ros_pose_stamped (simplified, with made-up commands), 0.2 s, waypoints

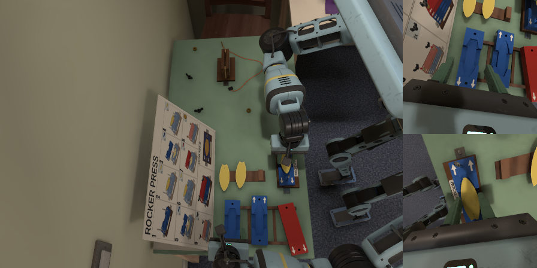R 408 9 52, 3 16 -99, 98 -17 0, 35. L 634 215 65, -13 -60 -79, -98 21 0, 66. Base. Camera 617 366 1093, 5 -44 -90, -98 14 -12
right_pose: {position: {x: 0.4079, y: 0.0093, z: 0.0524}, orientation: {x: -0.764, y: -0.641, z: -0.062, w: 0.052}}
right_gripper: {position: 0.0347}
left_pose: {position: {x: 0.6340, y: 0.2151, z: 0.0645}, orientation: {x: 0.595, y: -0.734, z: 0.204, w: 0.254}}
left_gripper: {position: 0.0658}
base: {forward: 0.0000, left: 0.0000, turn_left: 0.000}

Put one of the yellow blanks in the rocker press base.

right_pose: {position: {x: 0.4058, y: 0.0087, z: 0.0512}, orientation: {x: -0.764, y: -0.640, z: -0.060, w: 0.053}}
right_gripper: {position: 0.0332}
left_pose: {position: {x: 0.6341, y: 0.2153, z: 0.0645}, orientation: {x: 0.595, y: -0.734, z: 0.204, w: 0.254}}
